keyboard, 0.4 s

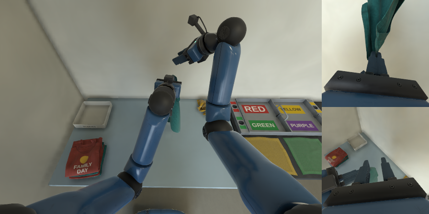R 74 330 539, -55 66 50, 55 -16 82, 33. L 46 410 497, 20 36 91, -98 0 22, 3. Base. Head 0 50. Camera 963, 0 77 64, 100 0 0

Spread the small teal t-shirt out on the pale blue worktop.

R> a1 r16 w3 i6 e3 l6 z18 L> a1 f2 w5 z3
